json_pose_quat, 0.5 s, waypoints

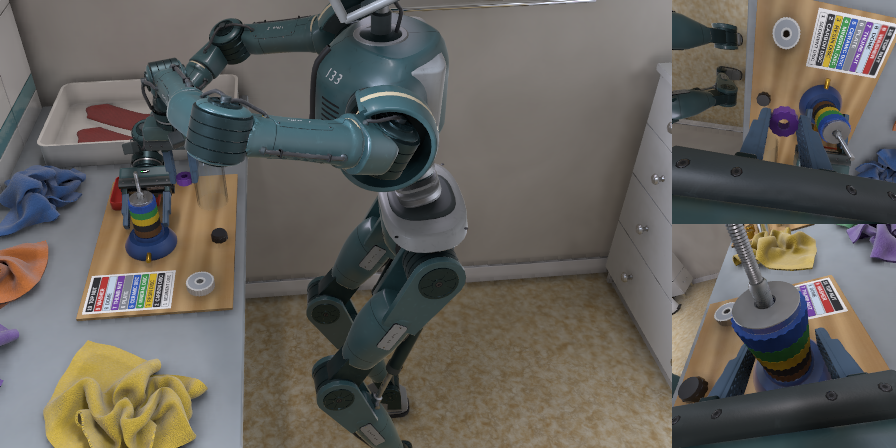R 520 25 73, 0 89 -45, 100 0 0, 70. L 417 76 216, 0 0 -100, 100 -7 0, 31. Base. Camera 212 1245 1003, -6 -78 -62, -100 9 -2
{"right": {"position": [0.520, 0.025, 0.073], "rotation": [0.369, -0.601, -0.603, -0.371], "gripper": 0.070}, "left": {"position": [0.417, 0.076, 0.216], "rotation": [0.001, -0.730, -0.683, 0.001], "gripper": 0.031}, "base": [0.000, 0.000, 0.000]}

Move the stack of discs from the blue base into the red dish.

{"right": {"position": [0.522, 0.024, 0.069], "rotation": [0.324, -0.629, -0.628, -0.324], "gripper": 0.054}, "left": {"position": [0.383, 0.092, 0.111], "rotation": [0.004, -0.777, -0.629, 0.003], "gripper": 0.001}}
